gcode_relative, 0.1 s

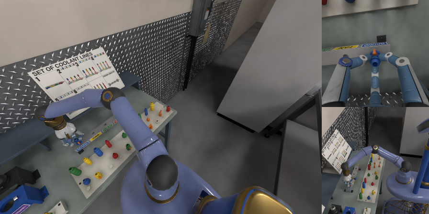R 597 160 70, -2 1 -100, 59 81 -1, 20, tips 0 -20 146, 17 8 146, -14 7 145. Base. Camera -10 90 730, 43 -52 -74, -77 -64 0

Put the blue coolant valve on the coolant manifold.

G91 G1 X-0.6 Y-0.7 Z0.0 A0.0 B0.0 C-10.7 S5.1
